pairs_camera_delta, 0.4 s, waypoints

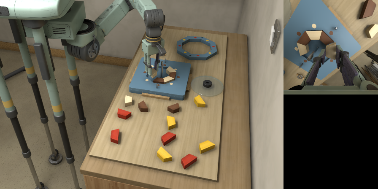R 48 -116 1386, 0 76 65, -87 32 -38, 29. Base. Camera 1771, 0 -76 -65

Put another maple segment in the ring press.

position x=+0 y=+3 z=+11 rotation rx=+0.5 ry=-0.9 rz=-1.0 grip=-10 | base forward=+0 left=+0 turn_left=+0.0
